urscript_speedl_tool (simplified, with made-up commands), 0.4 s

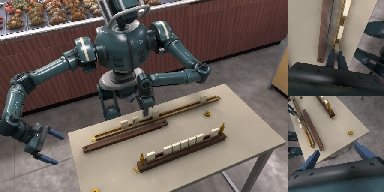R -375 798 565, 65 76 3, 4 0 -100, 110. L -21 900 862, 0 100 0, -37 0 93, 11. Base. Camera 1834, -2 67 74, 100 3 0

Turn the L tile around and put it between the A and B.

right: speedl(in_tool([0.000, 0.000, 0.000, 0.00, 0.00, 0.00]), a=5)
right: rq_move(0)
left: speedl(in_tool([-0.082, -0.076, -0.121, 0.00, 0.01, -0.87]), a=5)
left: rq_move(255)
set_base([0.000, 0.000, 0.000])
